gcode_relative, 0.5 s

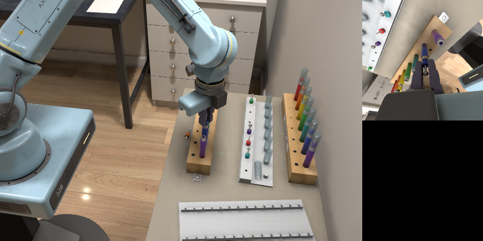R 517 134 127, 0 -1 -100, -68 -74 1, 10. Camera 546 -500 684, -11 74 -67, 99 15 1

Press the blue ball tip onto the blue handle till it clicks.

G91 G1 X0.3 Y-0.8 Z-2.5 A0.0 B0.0 C0.0 S0.0
